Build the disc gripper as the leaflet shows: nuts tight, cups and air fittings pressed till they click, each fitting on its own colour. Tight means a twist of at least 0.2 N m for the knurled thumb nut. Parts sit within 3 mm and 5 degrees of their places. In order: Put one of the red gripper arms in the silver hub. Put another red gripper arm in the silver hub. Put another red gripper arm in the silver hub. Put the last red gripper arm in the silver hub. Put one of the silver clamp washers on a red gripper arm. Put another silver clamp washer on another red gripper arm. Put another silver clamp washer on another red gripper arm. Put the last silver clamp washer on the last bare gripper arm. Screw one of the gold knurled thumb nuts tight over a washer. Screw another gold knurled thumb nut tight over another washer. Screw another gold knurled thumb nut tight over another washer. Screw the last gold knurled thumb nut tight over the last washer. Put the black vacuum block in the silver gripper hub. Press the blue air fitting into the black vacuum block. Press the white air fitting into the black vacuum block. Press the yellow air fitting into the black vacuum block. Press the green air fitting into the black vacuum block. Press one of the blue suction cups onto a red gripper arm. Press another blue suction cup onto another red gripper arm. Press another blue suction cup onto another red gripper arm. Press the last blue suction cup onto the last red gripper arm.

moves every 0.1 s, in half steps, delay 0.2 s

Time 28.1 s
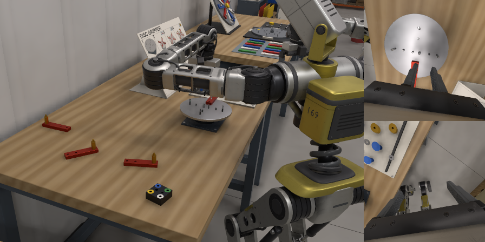C527 R618625625500600500591500540110e689577618 L522634584500600501410500543033e485597527

L401512421499518502500
L401514421499518502500
L401514421500518500500
L400514423500518500500
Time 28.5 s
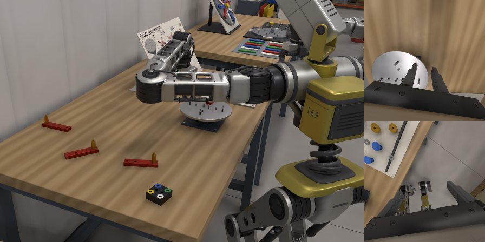C527 R618625625500600500591500540110e689577618 L501637567500600501416500555036e483598501

L400512423499518502500
L403512422499518502500
L403514422500518500500
L401514421500520500500
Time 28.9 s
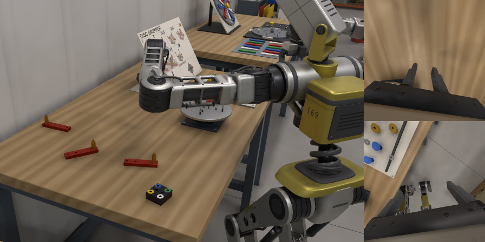C527 R618625625500600500591500540110e689577618 L479640550500600500424500565036e488595480

L401514421499520502500e516496468
L400512423499518502500e513500478
L400512423499518502500e504502491
L402514424499518502503
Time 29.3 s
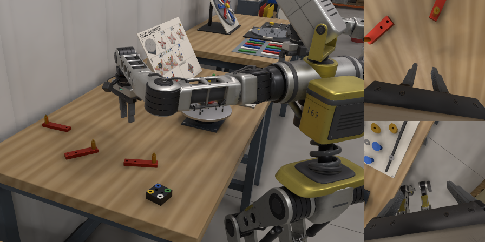C527 R618625625500600500591500540110e689577618 L458643532501600501434500575036e493593470

R500500500 L404512427500518500500
L415512433500516500500
L432510448499514502500
L453512465499510502500
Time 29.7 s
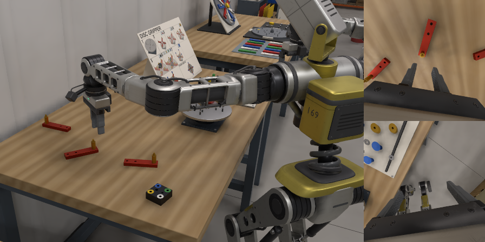C527 R618625625500600500591500540110e689577618 L437646516501600501444500583039e493593470

L475516483499506502500
L489514495
hold
hold
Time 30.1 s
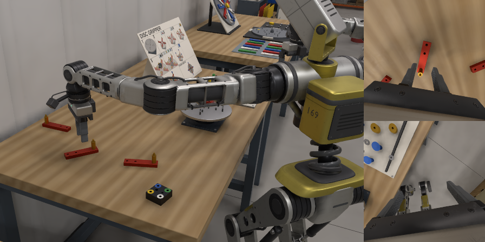C527 R618625625500600500591500540110e690577618 L428649509500600500450500586039e491594473

hold
hold
L500500500
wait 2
L493502492
L486506484
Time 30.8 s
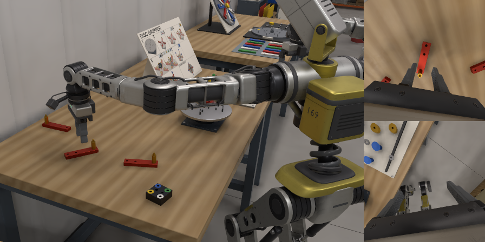C527 R618625625500600500591500540110e689577618 L428649509500600500450500586039e491594474

L484518483
L487530487500498500500
L491542491
L497548496
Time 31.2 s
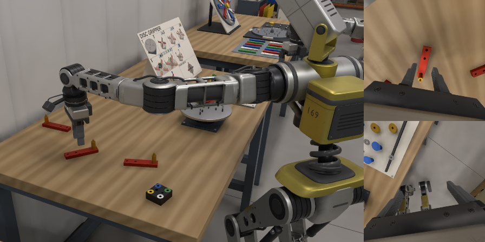C527 R618625625500600500591500540110e689577618 L426651506500600500450500586039e490594475

L500542500
L500528500500500500491
L500514500
hold
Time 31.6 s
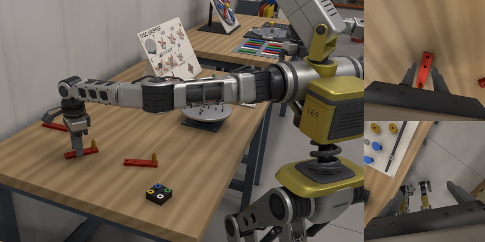C527 R618625625500600500591500540110e689577618 L425660505500600500449500586039e490595476

hold
L500500500500500500470
hold
hold
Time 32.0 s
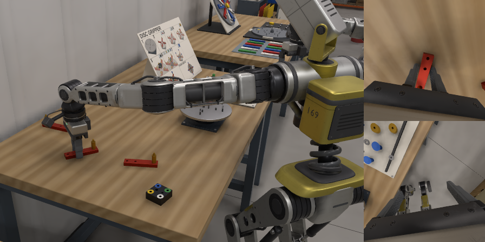C527 R618625625500600500591500540110e689577618 L425662505500600500449500586030e490595476

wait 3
L500488500
L502472501
L512456508500504500500
L526448515500506500500
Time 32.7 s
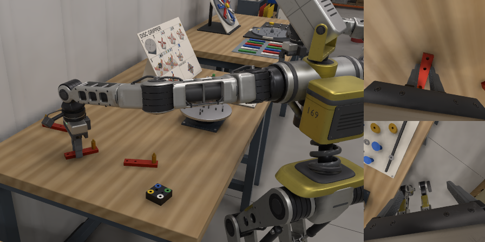C527 R618625625500600500591500540110e689577618 L425661505500600500449500586024e490595476

L546456525500510500500
L567468536500514500500e522494460
L588478547500518500500
L602482556501522498500
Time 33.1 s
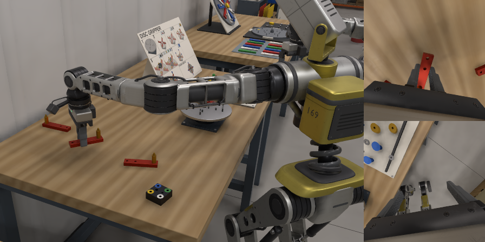C527 R618625625500600500591500540110e689577618 L430652508500600500453500588024e492593471

L610482557499524497500
L610482557499524497500
L610482557501522498500e506502492
L611482560501522498500e498510499
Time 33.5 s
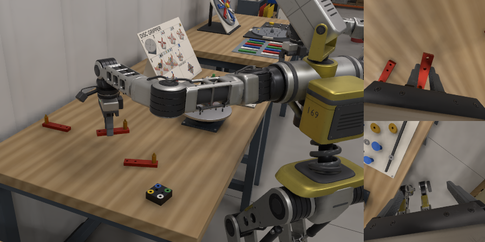C527 R618625625500600500591500540110e689577618 L451647519499600500467500594024e497591464

L611482560501524498500
L610482562501524498500
L611484560499524497500
L611482560499524497500
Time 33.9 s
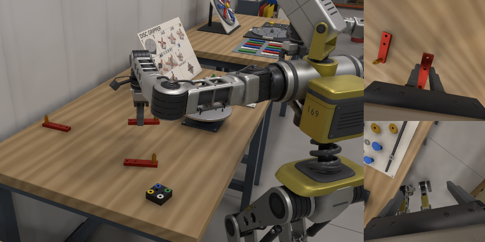C527 R618625625500600500591500540110e689576618 L474643532499600500484500599024e497592464

L609482559501524498500
L609484559501524498500
L611488560499522497500
L611490560499522497500
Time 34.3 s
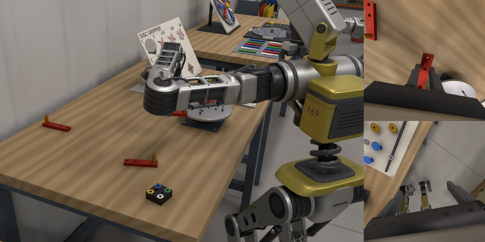C527 R618625625500600500591500540110e689576618 L498639545499600500502500600024e491593474

L609492559501524498500
L610494557501524498500
L605494555501522498500
L596494550500520500500e514504637
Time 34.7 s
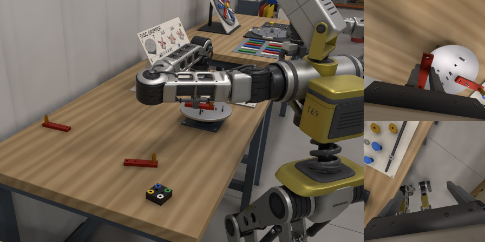C527 R618625625500600500591500540110e689576618 L521637558499600500519500598024e483596499

L574500539500516500500e518500603
L553508529501512498500e518500567
L529516517501506498500
L513520506
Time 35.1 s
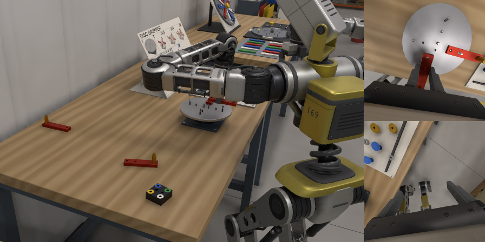C527 R618625625500600500591500540110e689577618 L542636568499600500533501594024e485598527

L504514502
L502504501501502498500
hold
hold
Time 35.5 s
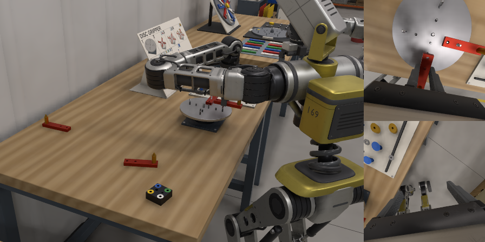C527 R618625625500600500591500540110e689577618 L546640571500600500535500593024e487599532

hold
L500502500
L499504502498498499500
L498508504
L499510502
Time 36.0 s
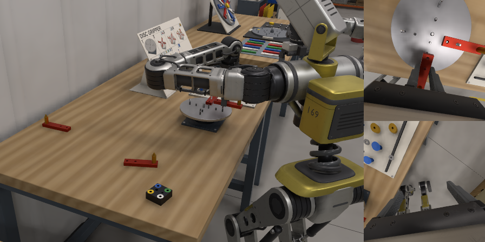C527 R618625625500600500591500540110e689577618 L546640571500600500536500593024e487600532

L500510500
L500510500
L500510500
L500510500
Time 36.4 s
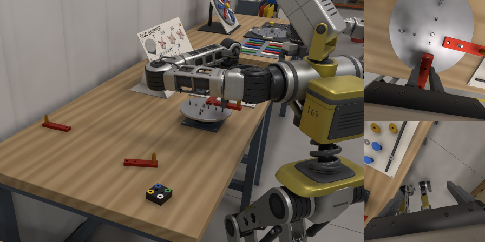C527 R618625625500600500591500540110e689577618 L546642571501600499536500593024e487601532

L500510500
L500510500
L500510500
L500514500
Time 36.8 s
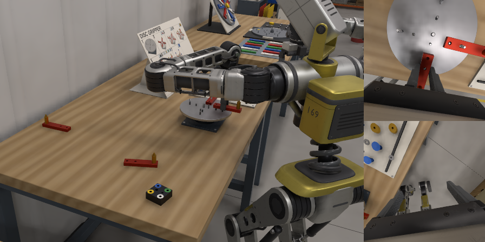C527 R618625625500600500591500540110e689577618 L546644571501600499536500593024e487602531

L500500500
hold
hold
hold
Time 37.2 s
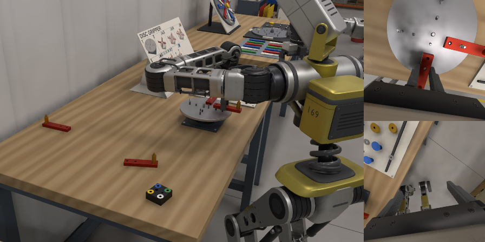C527 R618625625500600500591500540110e690577618 L546644571500600499536500593024e487602531

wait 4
L498500499
hold
L499502497
L501504498
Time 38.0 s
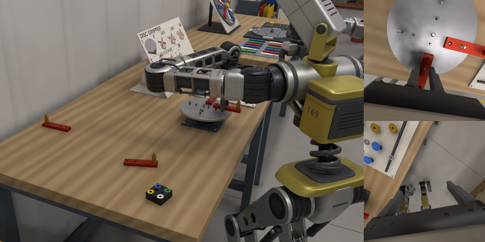C527 R618625625500600500591500540110e689577618 L545645571501600499536500593024e487602531

L500506500
L500508500
L500508500
L500508500
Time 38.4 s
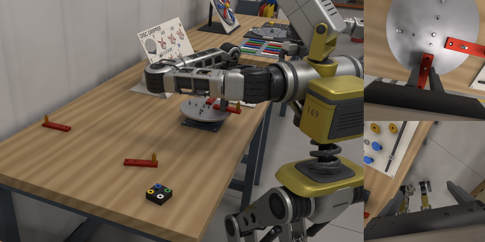C527 R618625625500600500591500540110e689577618 L545646571501600500536500593024e486602531

L500508500
L500506500
hold
hold
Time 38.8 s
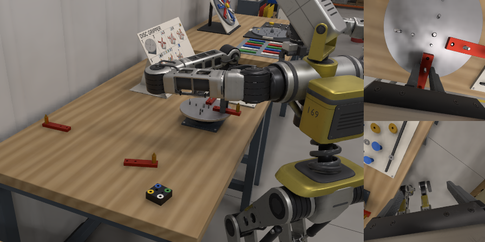C527 R618625625500600500591500540110e689577618 L545647571500600500536500593024e486603531

L500502500500500500510
L500502500500500500509
hold
hold
L500496500
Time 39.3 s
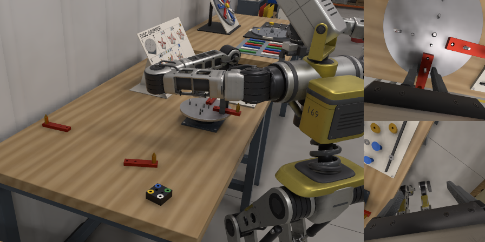C527 R618625625500600500591500540110e689577618 L545648571500600500536500593034e486604530

L500484500
L498468499
L495450497
L487442496500498500500
L470454487500496500500
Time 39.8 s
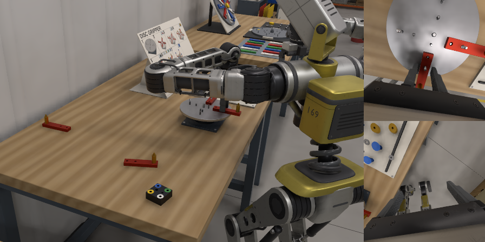C527 R618625625500600500591500540110e689577618 L545644571500600500536500593033e486602531

L449474477500494500503
L423496466500492500500
L404510459500490500500
L394514453499490502500
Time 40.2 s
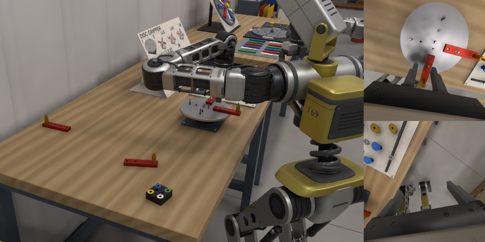C527 R618625625500600500591500540110e690577618 L539635568500600500533500594036e484598524

L392514448499490502500
L398516435500488500500
L407516422500488500503
L420514409499488502500
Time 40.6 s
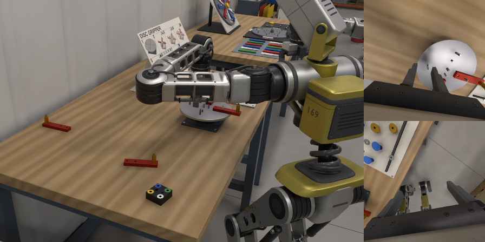C527 R618625625500600500591500540110e690577618 L517637558500600500526500597036e484597496

L430514398499488502500e567476375
L435516393499490502500e577480386
L437516394500490500500e582482400
L437514394500488500500e581484418
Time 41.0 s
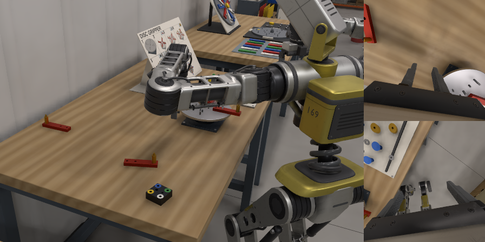C527 R618625625500600500591500540110e690577618 L499641539500600500517500599039e495591467

L437514394499488502500e575490435
L437514394499488502500
L441514403499490502500
L452512422497492501500
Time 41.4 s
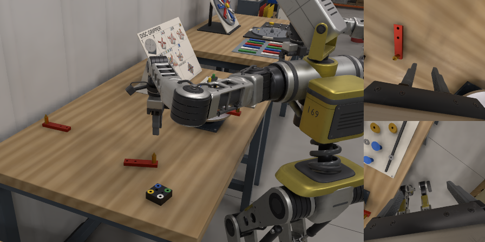C527 R618625625500600500591500540110e690576618 L485644515500600500509500600039e513588449

L465510445500494500500
L480514468500496500500
L492514485
L497510496
